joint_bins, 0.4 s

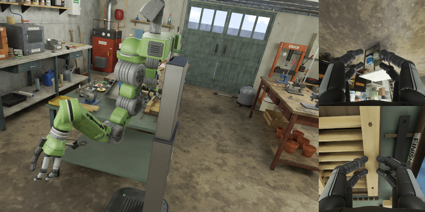R joints 83 32 17 47 140 119 57, 144 -739 80, 0 2 -100, 100 -1 0, 18, tips 18 -16 144, 18 19 145, -18 19 145, -18 -18 145. L joints 75 -6 45 98 130 149 10, 241 616 260, 27 33 -90, -76 65 1, 40, tips 19 28 146, 18 -28 146, -18 -28 146, -18 28 146. Torso joints 778. Base. Camera -224 1134 833, 14 -91 -39, -97 -21 14

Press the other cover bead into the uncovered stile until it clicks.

128 130 125 126 130 124 130 7 128 128 128 128 128 128 128 128 128 128 128 128 128 127 129 129 127 129 128 80 128 128 128 128 128 128 128 128 128 128 128 128 128 128 128 128
